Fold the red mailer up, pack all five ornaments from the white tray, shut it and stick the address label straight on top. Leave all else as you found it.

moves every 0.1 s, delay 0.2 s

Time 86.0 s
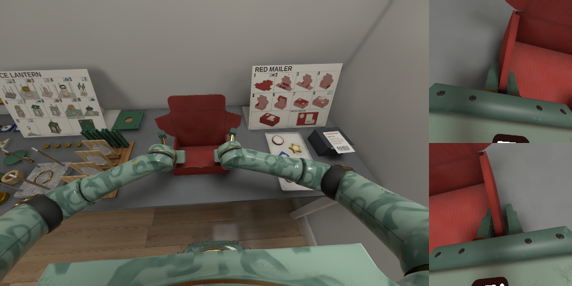C553 R512639337503584555600494505022e580590286 L456637335497583555600500506009e397590266 E497553

R499505503504501502507e504499500 L499496501503500500521
R498494503504500506508e510495501 L498487500503501500500
R499479498503500505500e510494501 L499471494501501500500
R500463490500500503500e508493502 L500459485497501500500
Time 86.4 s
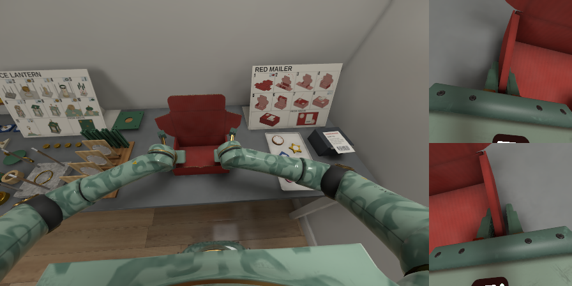C553 R512638337502584554600495505022e581590287 L456637335497584555600500506011e397590265 E497553

R502454482496500501500e505491504 L498454481494502500500
R509454482493501500523e506488507 L493456484491506500500
R528468492488503500500 L482463490488514501500
R549483503483505500516 L471470495485521502500
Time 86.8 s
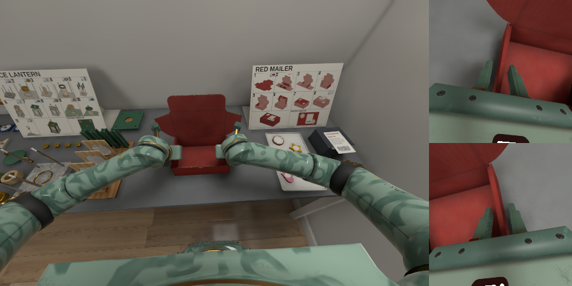C553 R512628333497585553600500505030e584587287 L456624330498585553600500504030e393586266 E497553

R560494508482506500500 L466473497483525502500
R563499507484506500507 L464473498482527502500
R563505504488504500500 L463473498483527501500
R563509502492502500500 L466474498484525500500
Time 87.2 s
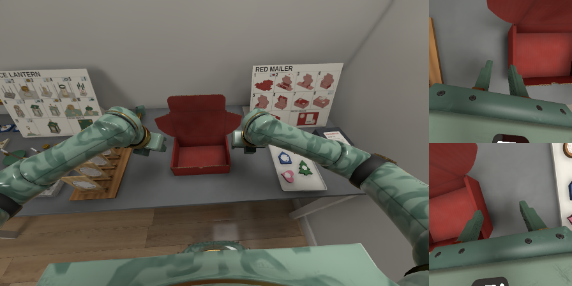C553 R529617332499594534600501499069e596579287 L445609326507594534597501477030e383573267 E497553

R562514499495500500500 L478483498490516500500
R562517497498499499500
R561519496500498499500 L499499499
R557518496
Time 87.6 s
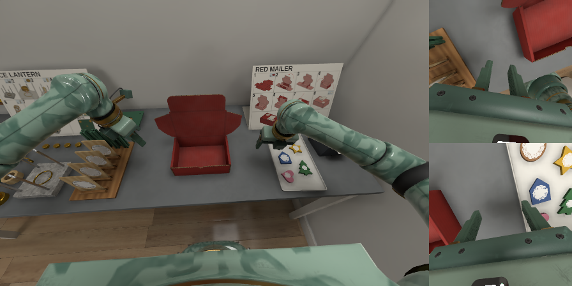C553 R552620333500598522600501496076e612573277 L433599326514598512586495449030e377562267 E497553

R536511497500499500500 L500499500499500500500
R513504499
L499500500
hold
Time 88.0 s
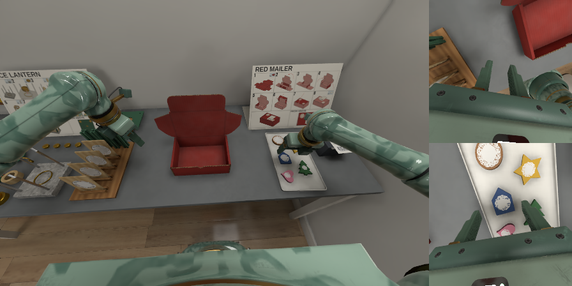C553 R577628332500598521600501498076e623568265 L432599325514599510584494447030e377562268 E497553

hold
hold
R499500499 L500500499
L499501498
hold
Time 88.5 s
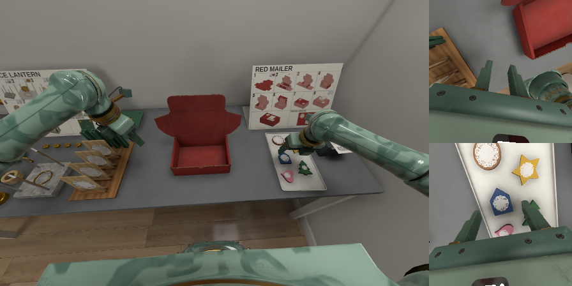C553 R577628332500598521600500498076e623568265 L432599325514599510584493447030e377562268 E497553

R500500499
hold
hold
R500515500500500500491 L500499500
R500531500500500500490
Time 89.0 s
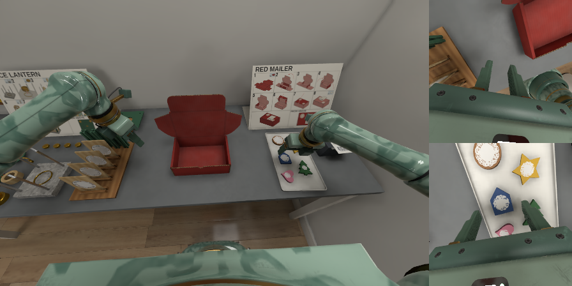C553 R577628332500598521600500498076e623568265 L432599325514599510584493447030e377562267 E497553

R500534500e492518496
R501525500
R500514499
hold
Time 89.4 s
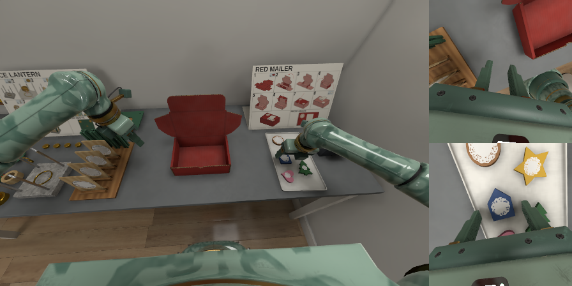C553 R577636332500598520600500498076e621572264 L432599325514599510584493447030e377562267 E497553

hold
R500500500500500500496
hold
hold
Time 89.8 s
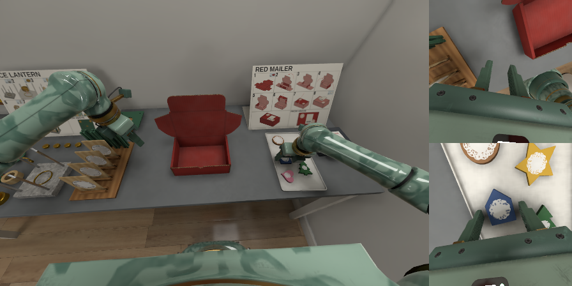C553 R577641332500598520600500498066e620574264 L432599325514599510584493447030e377562267 E497553

R500499500500500500460
R500499500500500500460
R500499500501500500490
R500500500501500500490
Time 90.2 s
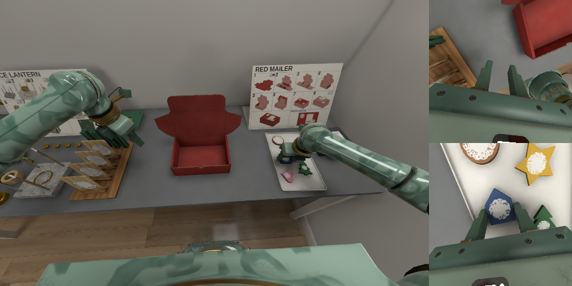C553 R577641332500598520600500498047e620574264 L432599325514599510584493447030e377562267 E497553

R500500499500500500490
hold
hold
hold
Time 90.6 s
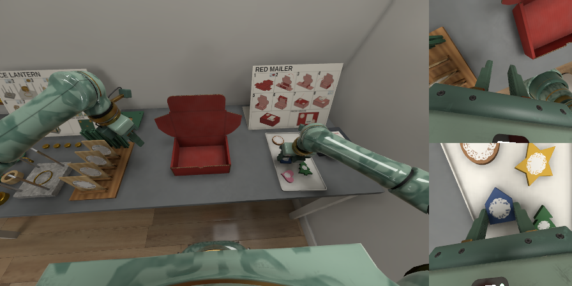C553 R577641332500598521600500498047e620574263 L432599325514599510584493447030e377562267 E497553

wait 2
R492474500
R481451500
R464450502500501500500
R450464503
R440475505499501500500
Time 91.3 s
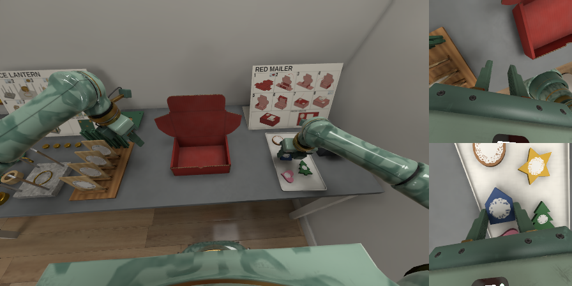C553 R575634332500598521600501498047e621572265 L432599325514599510584493447030e377562267 E497553

R437480505499501500500
R435485503500501500500
R435489502
R434493500
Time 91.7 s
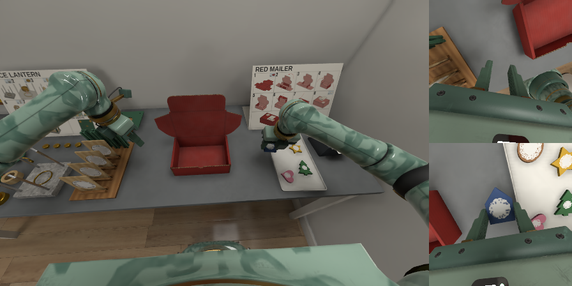C553 R550619334501598520600500496047e609574280 L432599325514599510584493447030e377562267 E497553

R434495499e447504528
R434498498500499501500e445505522
R434499497e443503518
R435500497e442500514
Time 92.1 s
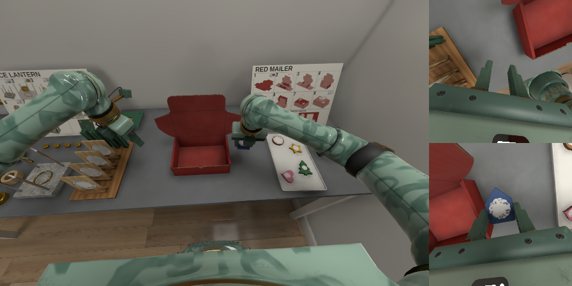C553 R523616334501598521600500496047e588575294 L432599325514599510584493447030e377562267 E497553

R434500497500499501500e440499509
R435501498
R439506497501499501500
R453520498501499501500
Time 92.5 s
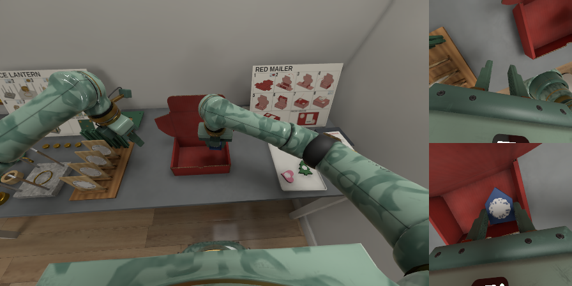C553 R495616333501598520600500497047e563575301 L432599325514599510584493447030e377562267 E497553

R470536499
R487546500
R497547500501499501500
R501538500
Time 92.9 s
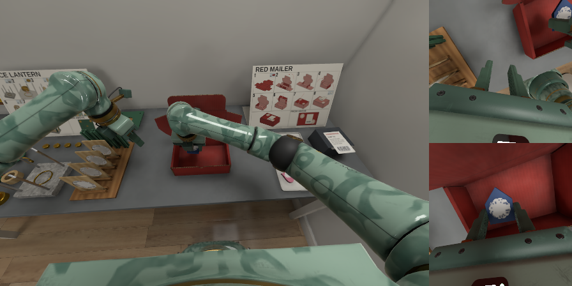C553 R476622332501598520600499497047e544577298 L432599325514599510584493447030e377562267 E497553

R502526499
R502513499
hold
hold
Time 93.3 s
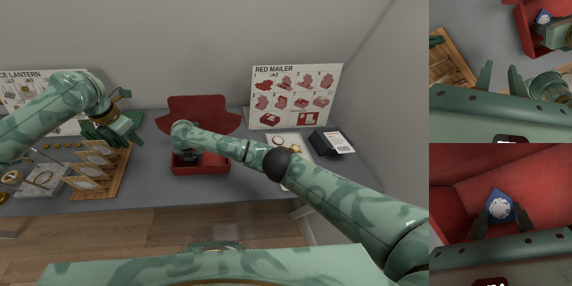C553 R474639332500598521600500498047e541582294 L432599325514599510584493447030e377562267 E497553

R500500500
hold
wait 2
R500499500500500500514
R500497500500500500513
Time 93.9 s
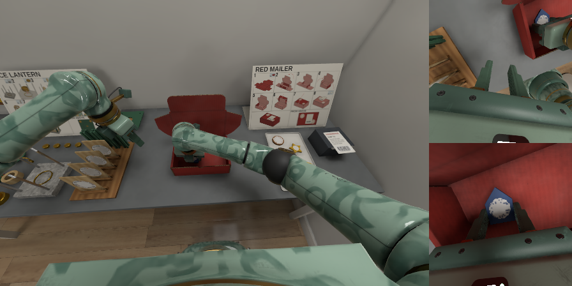C553 R474641332500598521600500498047e542583293 L432599325514599510584493447030e377562267 E497553

R500493500500500500514
R501481500
R501467499
R503452499
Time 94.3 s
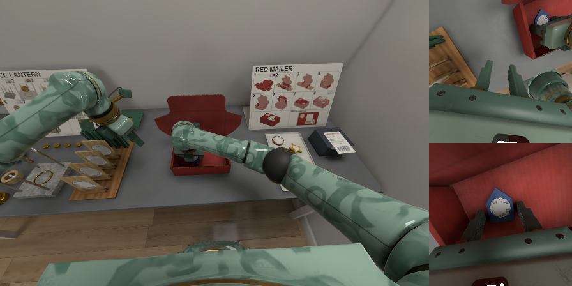C553 R474640332500598521600500498061e542582294 L432599325514599510584493447030e377562267 E497553

R509445500500501500504
R528457501500504500500
R549476502499506499504
R563491502499507499500 L501500500500500501500
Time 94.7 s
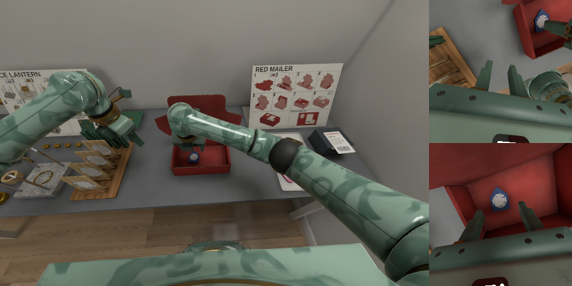C553 R476622332499598521600501498065e545577298 L432599325514599510584493447030e377562267 E497553

R566497502499508499505
R567500501499508499500
R567500501500508499504
R567501502500508499500 L500499499
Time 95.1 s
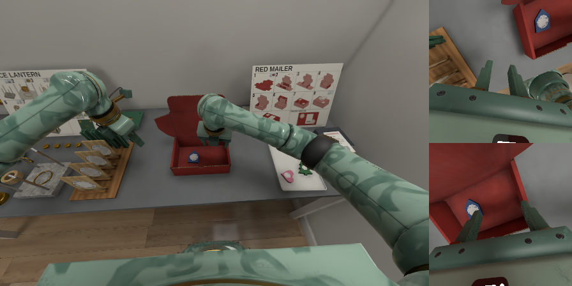C553 R502615333502598521599501487074e565576300 L432599325513599509584494447030e377562267 E497553

R566501504499508500500
R564502513499509500500e544497481
R562503522499511499500e534497482
R557505531499512499500
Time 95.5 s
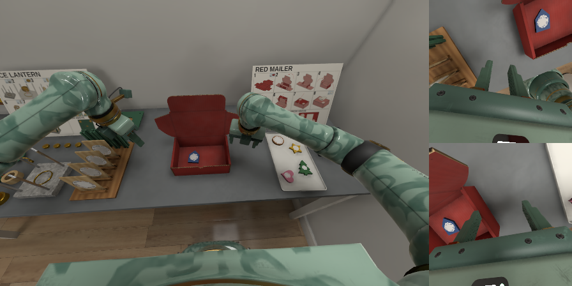C553 R526616335504598521597501478078e589575294 L432599325513599510584494447030e377562267 E497553

R553507536500514499500
R554513533500516500500
R556518527501518500500
R559522520501520499500
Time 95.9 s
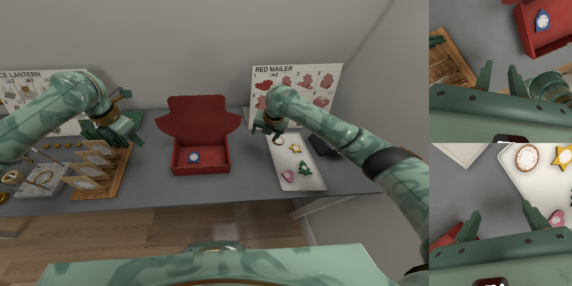C553 R552618349508598518591500459078e600573289 L432599325513599510584494447030e377562267 E497553

R555522514501520499500
R536515507501513500500
R513506502501505500500
hold
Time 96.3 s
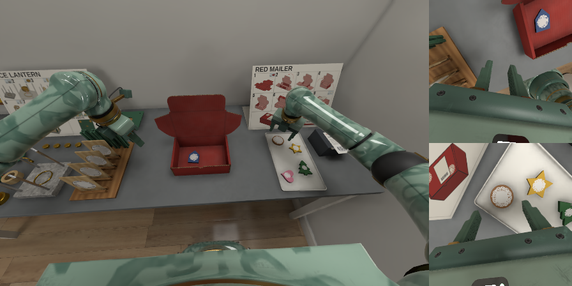C553 R575627357513598515576500435078e604573285 L432599325513599510584494447030e377562267 E497553

hold
hold
hold
R499515502500500500494
R499530504
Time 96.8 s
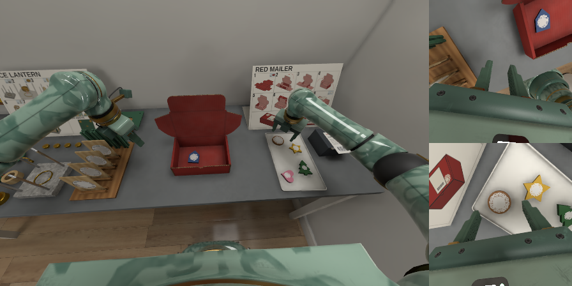C553 R577628357513598516575500434078e605574285 L432599325513599510584494447030e377562267 E497553

R499534503
R500526501
R499514499
R500504499
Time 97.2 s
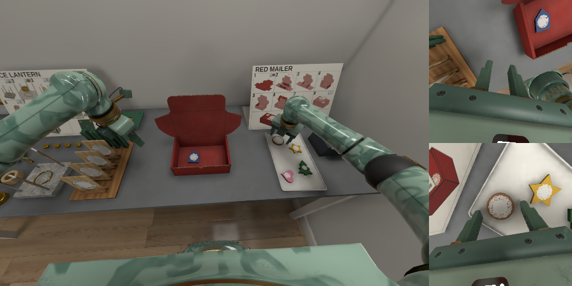C553 R576636358513598515575500434072e601577285 L432599325513599510584494447030e377562267 E497553

hold
R500500500500500500496
hold
hold
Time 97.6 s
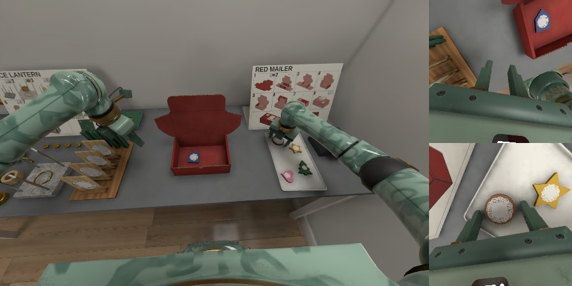C553 R576641358513598516575500434072e600578284 L432599325513599510584494447030e377562267 E497553

hold
R500499500500500500460
R500499500500500500460
R500500499500500500490
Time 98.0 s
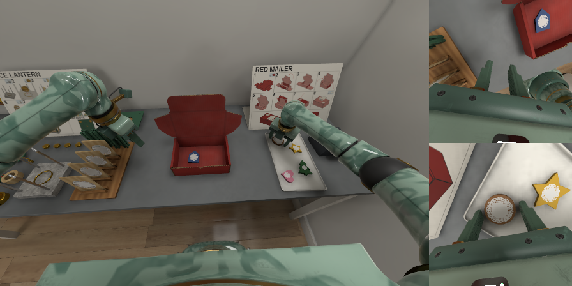C553 R576641358513598516575500434056e600578285 L432599325513599510584494447030e377562267 E497553

R500500499500500500490
R500499499500500500490
hold
R500500500
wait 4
R492474498500499500500
R482451496500496500500
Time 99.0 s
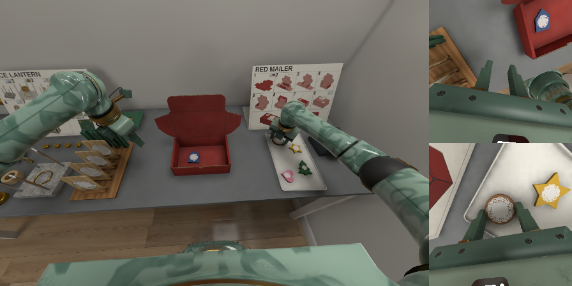C553 R576641358513598515575500434054e600578285 L432599325513599510584494447030e377562267 E497553

R468447492500489500500
R454459486499482500500
R446471478499479500500
R444480471500480500500
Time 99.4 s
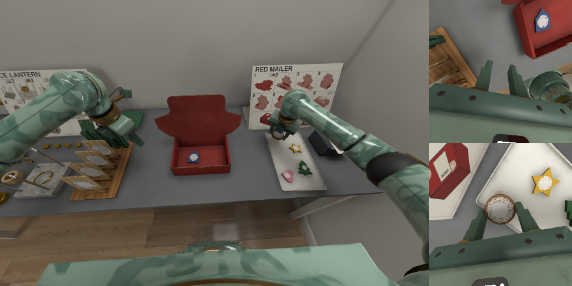C553 R569627356512598517580501440054e602575286 L432599325513599510584494447030e377562268 E497553

R446487464500483500500
R447491461499486500500
R443495467499490500500
R438497477499494500500
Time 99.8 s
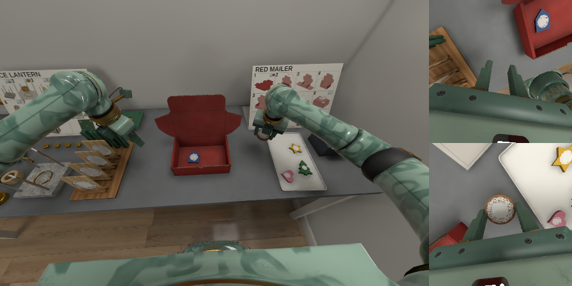C553 R547617345507598520593501464054e599574289 L432599325513599509584494447030e377562267 E497553

R435499487499496500500e452505521
R434500494e446505518
R435502497e443504515
R439506498501499501500
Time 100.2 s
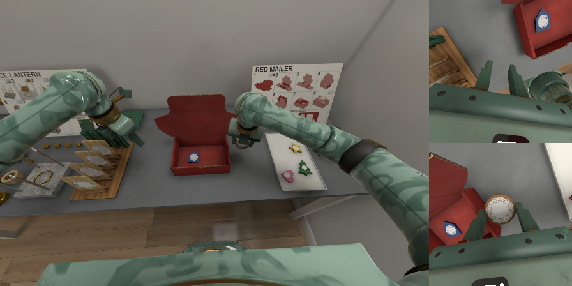C553 R522616335506598519597500474054e585575296 L432599325513599510584494447030e377562267 E497553

R454520499
R471535499
R487546499
R496547500
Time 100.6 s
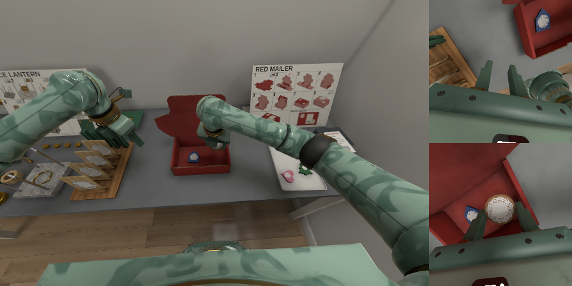C553 R498620334506598519597499475054e563577300 L432599325513599510584494447030e377562267 E497553

R501537500
R501524500
R501511500
hold
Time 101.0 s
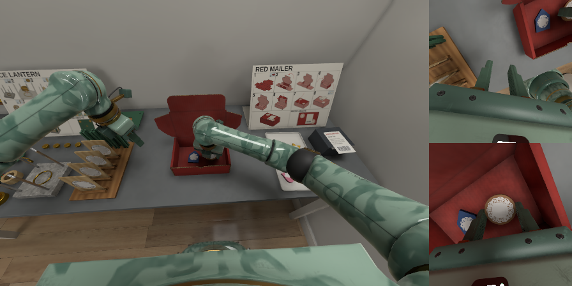C553 R494638333505598520597500475054e558585294 L432599325513599510584494447030e377562267 E497553

R501500499
hold
hold
hold
